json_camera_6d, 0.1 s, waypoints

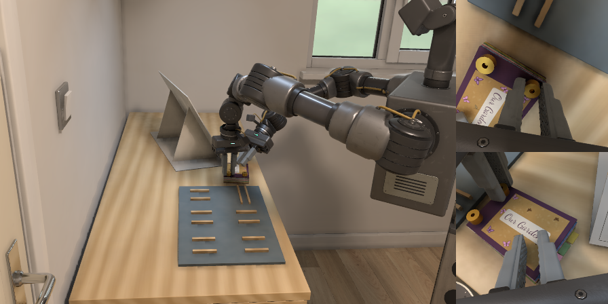R 47 33 1614, -59 75 -31, -71 -29 64, 14. L 2 62 1528, -4 93 37, -95 8 -32, 17. Base. Camera 1483, 4 -93 -37
{"right": {"position": [0.047, 0.033, 1.614], "rotation": [-0.388, -0.597, -0.702, -0.711, -0.290, 0.640], "gripper": 0.014}, "left": {"position": [0.002, 0.062, 1.528], "rotation": [0.323, 0.365, -0.873, -0.945, 0.084, -0.315], "gripper": 0.017}, "base": [0.000, 0.000, 0.000]}

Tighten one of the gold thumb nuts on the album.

{"right": {"position": [0.047, 0.042, 1.617], "rotation": [-0.401, -0.587, -0.704, -0.712, -0.285, 0.642], "gripper": 0.014}, "left": {"position": [0.001, 0.062, 1.530], "rotation": [-0.523, 0.296, -0.799, -0.851, -0.223, 0.475], "gripper": 0.013}, "base": [0.000, 0.000, 0.000]}
